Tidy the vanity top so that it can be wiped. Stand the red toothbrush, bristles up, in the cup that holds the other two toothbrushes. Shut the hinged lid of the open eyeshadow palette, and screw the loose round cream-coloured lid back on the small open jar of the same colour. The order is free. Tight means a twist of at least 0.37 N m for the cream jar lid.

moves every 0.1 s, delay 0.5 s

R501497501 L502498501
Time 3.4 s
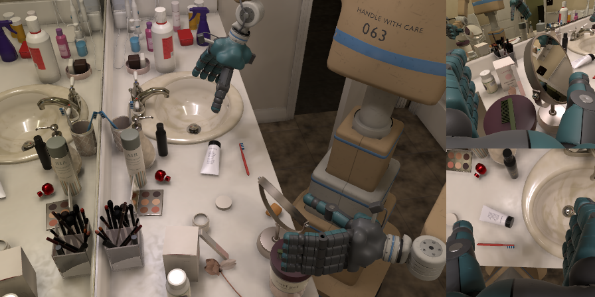C544 R493704528460590487483507598156t500404681i543593684m514593684r486593684l457593684e500571570 L549705396407510536537516591156t500597680i543407683m514407683r486407683l457407683e659689439

hold
R501497501499500500500
R500497501498501500500
R499497501497502501500
R498497500497503501500
R498497499496504500500
R497497499494505500500
R496497500493505501500
R495497501493506501500 L501498501
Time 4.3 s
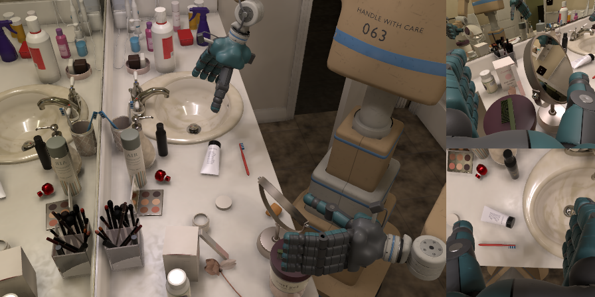C544 R493704528460590485485509598156t500404681i543593684m514593684r486593684l457593684e500572574 L549705397407510536537516591156t500597680i543407683m514407683r486407683l457407683e659689439

R495497500492507501500
R495497499492507501500e505522531
R495497500491508501500e507527536
R496498501490509500500e509530536 L502498501
R496499501491509500500e511533534
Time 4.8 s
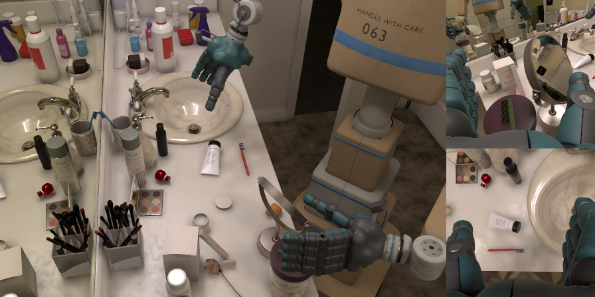C544 R490704527457588480493518598156t500404681i543593684m514593684r486593684l457593684e500578583 L549705397407510536537516591156t500597680i543407683m514407683r486407683l457407683e659689439

R496500500491509500500e513537533
R497501500490510500500
R498501500490510500500
R500502501491510500500
R501503500491510499500
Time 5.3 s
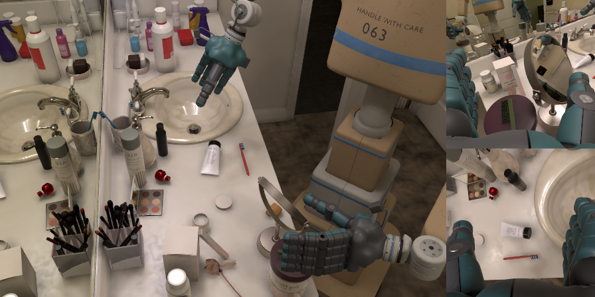C544 R487704526454585473508534594156t500404681i543593684m514593684r486593684l457593684e503590601 L549705396407510536537516591156t500597680i543407683m514407683r486407683l457407683e659689439

R501504500491510498500
R502505499491510498500
R503505498492510498500
R504505498493509498500
R505505498493508498500
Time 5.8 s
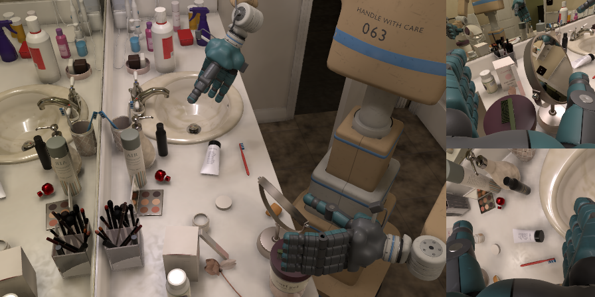C544 R485706525449580468525549584156t500404681i543593684m514593684r486593684l457593684e512612617 L549705396407510536537516591156t500597680i543407683m514407683r486407683l457407683e659689439

R505506498494508498500
R506505497494507498500
R506505496495506498500
R505504497496506498500
R505503497496505498500
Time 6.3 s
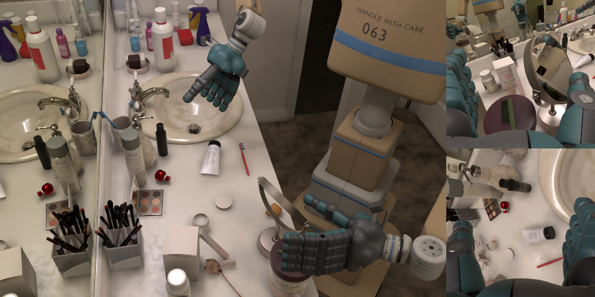C544 R486710524447577466541559570156t500404681i543593684m514593684r486593684l457593684e524634625 L549705396407510536537516591156t500597680i543407683m514407683r486407683l457407683e659689439

R505502498497504498500
R504501498498503498500
R503500499
R503500500499501500500
R502499500
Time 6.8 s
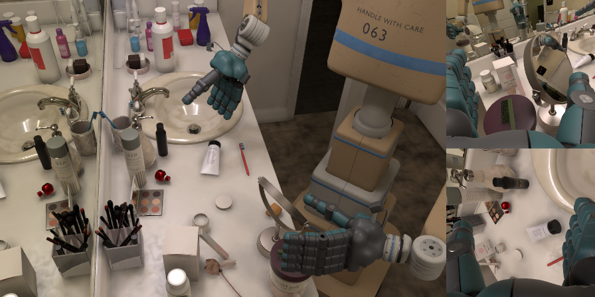C544 R488714522445576465552563558156t500404681i543593684m514593684r486593684l457593684e536652626 L549705396407510536537516591156t500597680i543407683m514407683r486407683l457407683e659689439

hold
hold
hold
hold
R502498501
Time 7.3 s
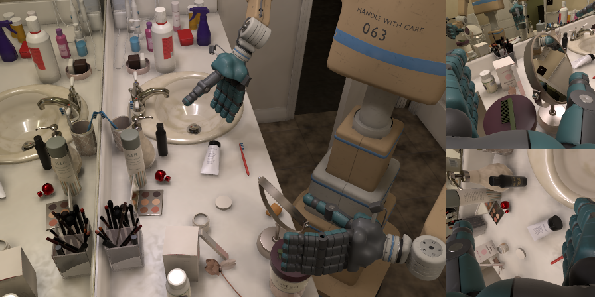C544 R489715521446576465555564554156t500404681i543593684m514593684r486593684l457593684e541657625 L549705396407510536537516591156t500597680i543407683m514407683r486407683l457407683e659689439

R503496501
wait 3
R494501500500503500500t500505500i500495500m500495500r500495500l500495500
R485505498500507499500t500511500i500489500m500489500r500489500l500489500
R477511494501512498500t500511500i500489500m500489500r500489500l500489500
R474516490501516496500t500510499i500489500m500489500r500489500l500489500
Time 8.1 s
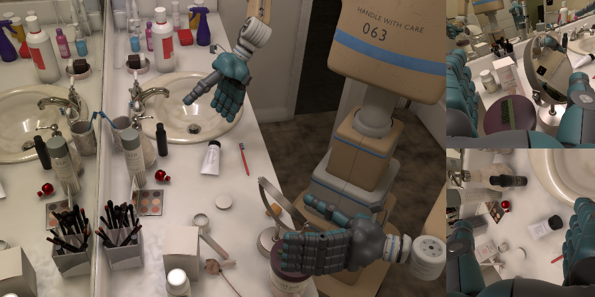C544 R490714521446576465555564554156t500404681i543593684m514593684r486593684l457593684e541657625 L549705396407510536537516591156t500597680i543407683m514407683r486407683l457407683e659689439

R478519483501517493500t500509499i500489500m500489500r500489500l500489500
R485520476501515491500t500510499i500489499m500489499r500489499l500489499
R495519470501513489500t500510499i500490499m500490499r500490499l500490499
R503517467501511489500t500511500i500489500m500489500r500489500l500489500
R509513466501508489500t500511500i500488500m500488500r500488500l500488500
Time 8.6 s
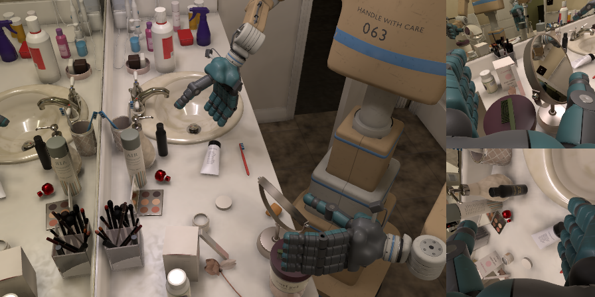C544 R482719519444578473563562546143t500414681i543582684m514582684r486582684l457582684e540665619 L549705397407510536537516591156t500597680i543407683m514407683r486407683l457407683e659689439

R513509466501505489500t500511500i500488500m500488500r500488500l500488500
R516506467500503489500t500511500i500488500m500488500r500488500l500488500
R518504467500502489500t500511500i500488500m500488500r500488500l500488500
R519502467501501490500t500511500i500488500m500488500r500488500l500488500
R520500467501500491500t500511500i500495500m500495500r500495500l500495500
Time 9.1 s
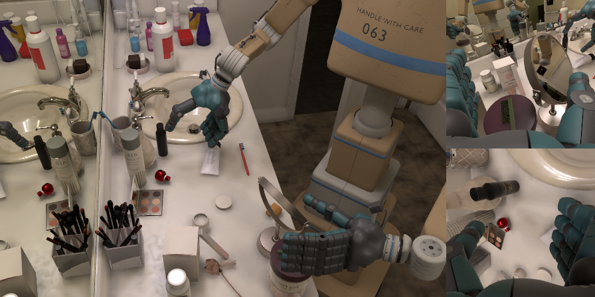C544 R477730505454588488583547530113t500427681i543566684m514566684r486566684l457566684e541688590 L549705396407510536537516591156t500597680i543407683m514407683r486407683l457407683e659689439

R522498467501499491500t500511500i500495500m500495500r500495500l500495500
R522497469501499491500t500503500i500498500m500498500r500498500l500498500
R523496469502498491500t500516498i500491499m500491499r500491499l500491499
R523496469502497491500t500504500i500498500m500498500r500498500l500498500
R524497469502497491500t500502500
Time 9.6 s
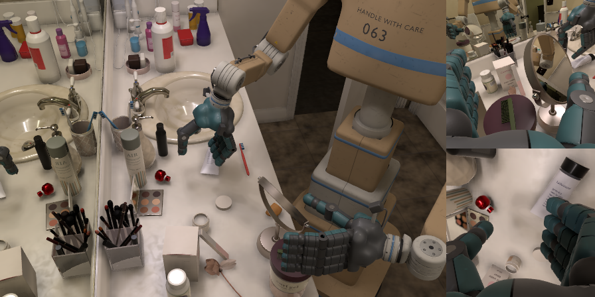C544 R487734486472596491592529527081t500441681i543548684m514548684r486548684l457548684e541696564 L549705396407510536537516591156t500597680i543407683m514407683r486407683l457407683e659689439

R523500471502497492500t500499500
R518506474502497493500
R511512479502498494500
R503517487502499496500
R499518494502499498500
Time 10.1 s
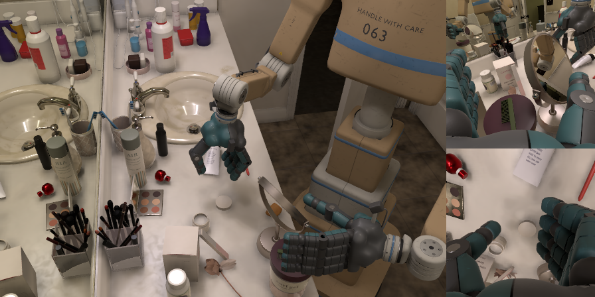C544 R499733469489599494594512531063t500453680i543542683m514542683r486542683l457542683e543696543 L549705396407510536537516591156t500597680i543407683m514407683r486407683l457407683e659689440

R498515498
R498510500500500500500
R499505501
hold
hold
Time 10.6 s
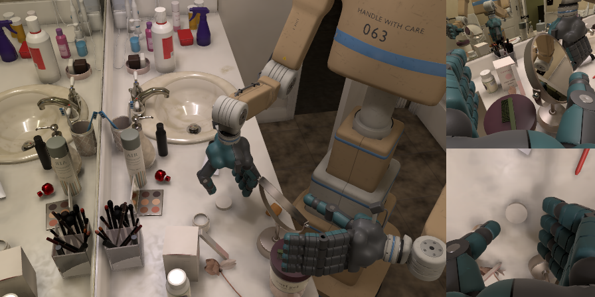C544 R505740458500600499594500535066t500452680i543544684m514544684r486544684l457544684e545694529 L549705396407510536537516591156t500597680i543407683m514407683r486407683l457407683e659689440

hold
hold
hold
hold
hold
R499508501t500505500i500495500m500495500r500495500l500495500
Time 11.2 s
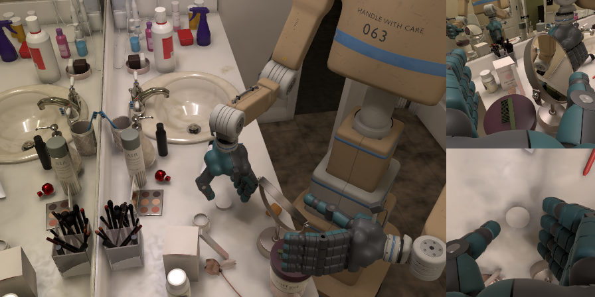C544 R504744457500600500594500535066t500452680i543544684m514544684r486544684l457544684e545694528 L549705396407510536537516591156t500597680i543407683m514407683r486407683l457407683e659689440

R497516502
R498518502t500505500
R500515501
R501511501t500512498i500495499m500495499r500495499l500495499
R501507501t500503500i500499500m500499500r500499500l500499500
R501503500t500510498i500495499m500495499r500495499l500495499
Rt500498500i500501500m500501500r500501500l500501500
hold
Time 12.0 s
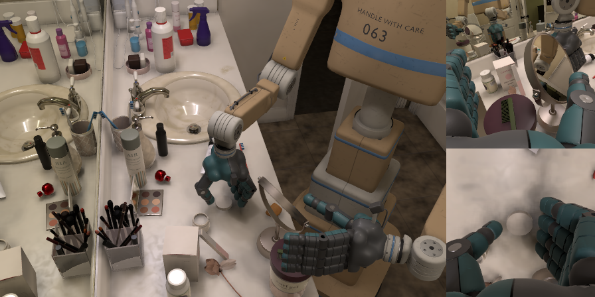C544 R503751457500600500594500535058t500456680i543539684m514539684r486539684l457539684e545694529 L549705396407510536537516591156t500597680i543407683m514407683r486407683l457407683e659689440

Rt500496501i500503500
Rt500497501i500503501
R501500501
R501502501i500501500
hold
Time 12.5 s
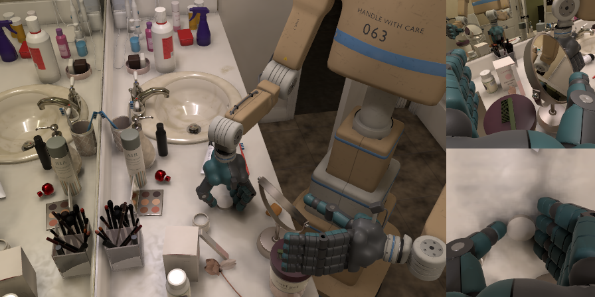C544 R503754457500600500594500535048t500462679i543536683m514536683r486536683l457536683e546694529 L549705396407510536537516591156t500597680i543407683m514407683r486407683l457407683e659689440

Rt500498500
Rt500498501i500501501
Rm500501501
Rt500501501i500498501m500498501r500498501l500498501
Rt500504500i500496500m500496500r500496500l500496500
R501501501t500505500i500495500m500495500r500495500l500495500
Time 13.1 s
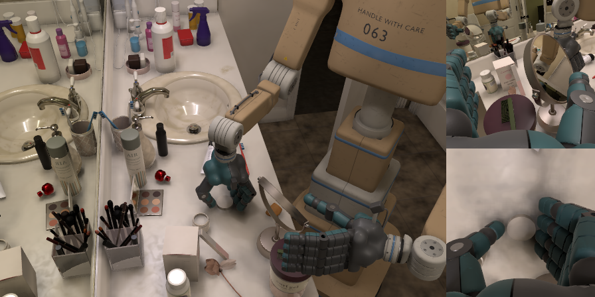C544 R503754457500600500594500535052t500460680i543538683m514538683r486538683l457538683e546694528 L549705396407510536537516591156t500597680i543407683m514407683r486407683l457407683e659689440

Rt500505500i500495500m500495500r500495500l500495500
R501502502t500505500i500495500m500495500r500495500l500495500
Rt500501500i500495500m500495500r500499500l500495500
Ri500495500m500495500r500501500l500495500
Ri500495500m500495500l500495500
Ri500494500m500494500l500494500
Rt500501500
Rt500501500i500494500m500494500l500494500
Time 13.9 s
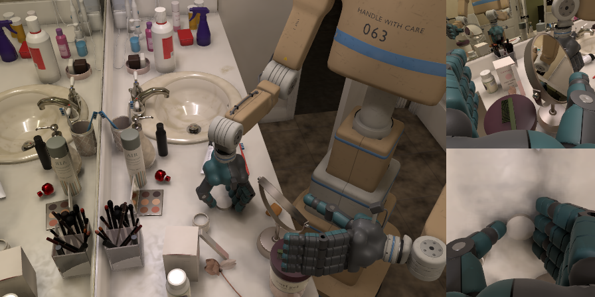C544 R503754457500600500594500535045t500462680i543533684m514533684r486533684l457533684e546694528 L549705396407510536537516591156t500597680i543407683m514407683r486407683l457407683e659689439

Ri500494500m500494500l500494500
R500501502
R500495502i500493499m500493499l500493499
R500486501t500501499
R499474499i500493499m500493499l500493499
R498467494
R493470483t500501500
R488477471t500501500
R485485463t500501500i500494500m500494500l500494500
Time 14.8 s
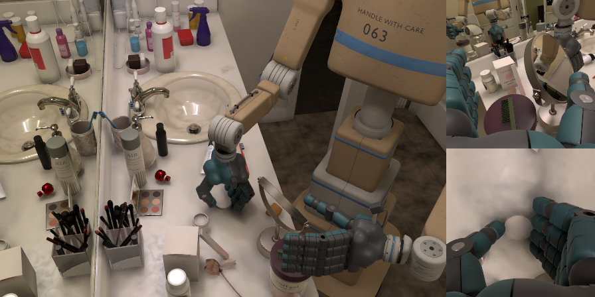C544 R504753457500600500594500535043t500460681i543528684m514528684r486529684l457528684e545694528 L549706396407510536537516591156t500597680i543407683m514407683r486407683l457407683e659689439

R484490461t500501500i500499500m500499500r500502500l500499500
R484491461500499500500t500504499i500498499m500498499r500498499l500498499
R485491463t500505499
R488492470
R492494479
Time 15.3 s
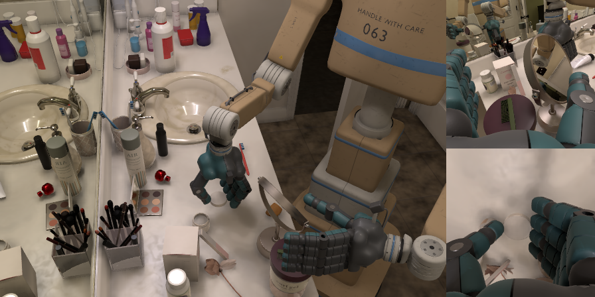C544 R499739448500600500594500535043t500458681i543527684m514527684r486527684l457527684e540689521 L549705396407510536537516591156t500597680i543407683m514407683r486407683l457407683e659689440

R496495490
R499497498
hold
hold
R498503512
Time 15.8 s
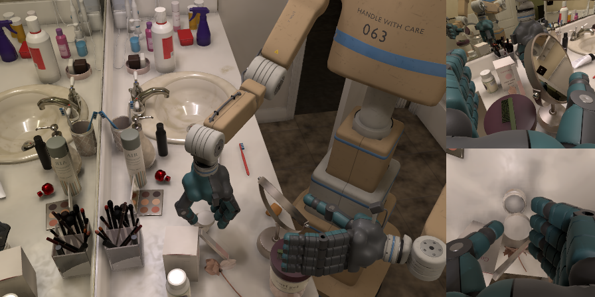C544 R491736428501600501593499536042t500458681i543526683m514526683r486526683l457526683e531674502 L549706396407510536537516591156t500597680i543407683m514407683r486407683l457407683e659690440

R495507521
R494511525
R495511520
R498512512
R500511505
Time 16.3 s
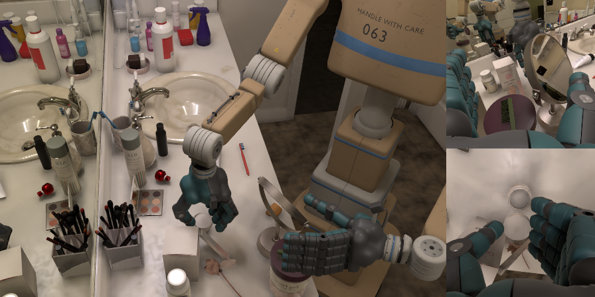C544 R490736427500600500593500536042t500458681i543526683m514526683r486526683l457526683e530671500 L549705396407510536537516591156t500597680i543407683m514407683r486407683l457407683e659690440

R502510501
R502508501
R501504501
hold
hold
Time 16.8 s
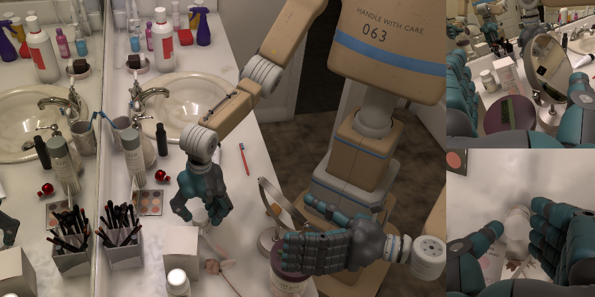C544 R488743436500600500593500536042t500458681i543526683m514526683r486526683l457526683e530677508 L549705396407510536537516591156t500597680i543407683m514407683r486407683l457407683e659689440

hold
R501500503r500498500
R501498503
hold
R502499504
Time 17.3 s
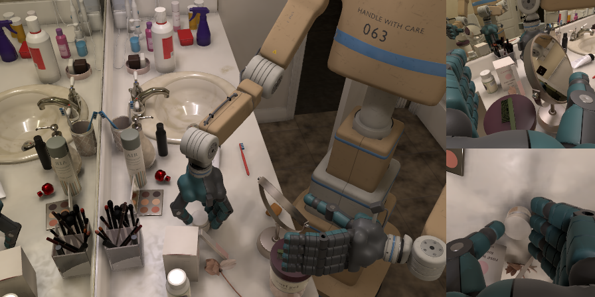C544 R488745435500600500593500536040t500460680i543526683m514526683r486526683l457526683e530677507 L549705396407510536537516591156t500597680i543407683m514407683r486407683l457407683e659689440

R502500504
R501501503
R501502502
R501503502
hold
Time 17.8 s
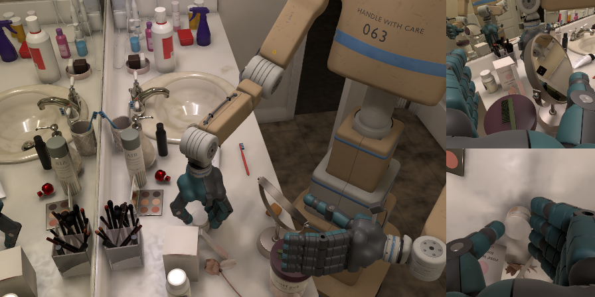C544 R487745436500600500593500536040t500460680i543526683m514526683r486526683l457526683e530677507 L549705396407510536537516591156t500597680i543407683m514407683r486407683l457407683e659689440

hold
R501500502t500502500r500499500
R501498501t500501500
R500498501t500499500i500501500m500501500r500501500l500501500
Rt500498500i500502500m500502500r500502500l500502500
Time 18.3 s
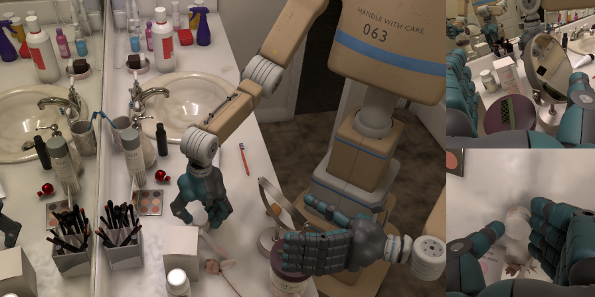C544 R487745436500600500593500536040t500460680i543526683m514526683r486526683l457526683e530677508 L549705396407510536537516591156t500597680i543407683m514407683r486407683l457407683e659689440

R499499501t500498500i500503500m500503500r500503500l500503500
R499499501t500497500i500503500m500503500r500503500l500503500
Rt500493500i500507500m500507500r500508500l500507500
R500498501t500492500i500512500m500512500r500515500l500512500
Rt500494500r500511500
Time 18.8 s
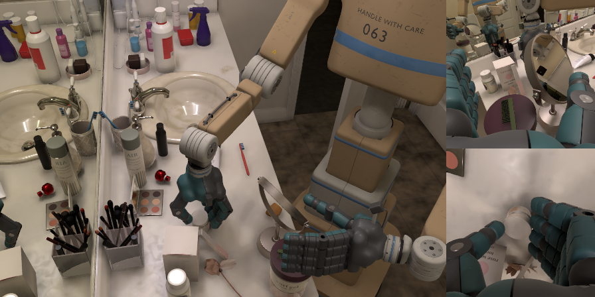C544 R487745436500600500593500536041t500459680i543526683m514526683r486526683l457526683e530677507 L549705396407510536537516591156t500597680i543407683m514407683r486407683l457407683e659689440

Rt500498500
Rt500501500
Rt500503500
R502500501t500504500
R502503502
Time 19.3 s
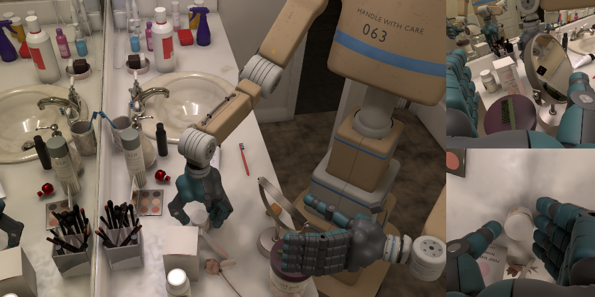C544 R487745436500600500593499536057t500454680i543537683m514537683r486537683l457537683e530676507 L549705396407510536537516591156t500597680i543407683m514407683r486407683l457407683e659689440

R502505503
R503505503
R505504503
R506501503
R506498502
